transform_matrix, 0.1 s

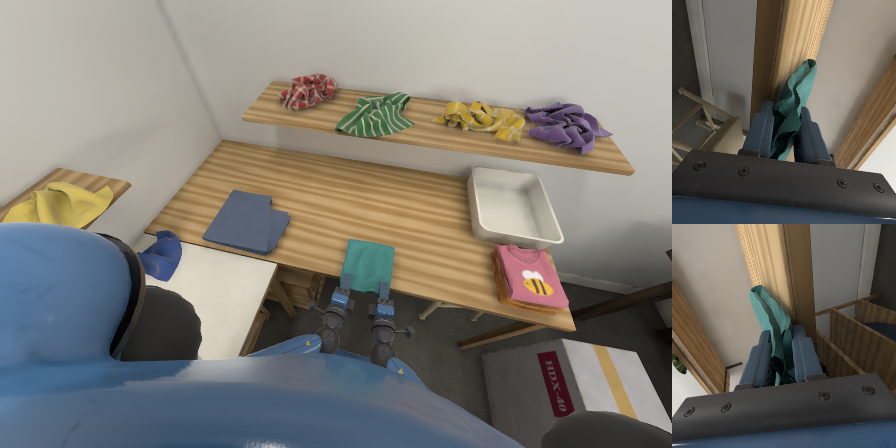R 403 -74 797, 96 9 -28, -28 -1 -96, 23. L 403 50 797, 96 -8 -28, 28 0 96, 26. Base. Camera 100 17 1576, 56 14 -82, 24 -97 0
right matrix: 0.083 -0.284 0.955 0.403 -0.996 -0.005 0.085 -0.074 -0.019 -0.959 -0.283 0.797; gripper: 0.023
left matrix: 0.075 0.281 0.957 0.403 0.997 0.004 -0.080 0.050 -0.026 0.960 -0.279 0.797; gripper: 0.026
base: 0.000 0.000 0.000

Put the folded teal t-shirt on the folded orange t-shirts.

right matrix: 0.084 -0.286 0.955 0.402 -0.996 -0.005 0.086 -0.074 -0.019 -0.958 -0.285 0.796; gripper: 0.018
left matrix: 0.075 0.281 0.957 0.402 0.997 0.004 -0.080 0.050 -0.026 0.960 -0.280 0.795; gripper: 0.021
